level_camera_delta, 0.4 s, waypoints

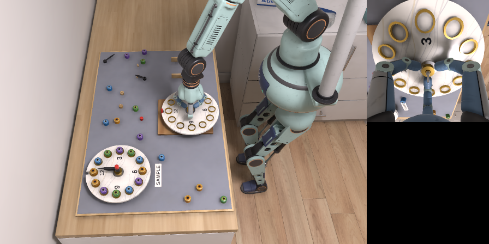R 31 1072 848, 0 100 0, 86 0 -50, 31, tips 0 -24 132, 20 11 132, -20 11 133. Base. Camera 1126, 0 81 59, 100 0 0

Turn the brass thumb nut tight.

R500500500500495500494t500505500i496498500m505498500
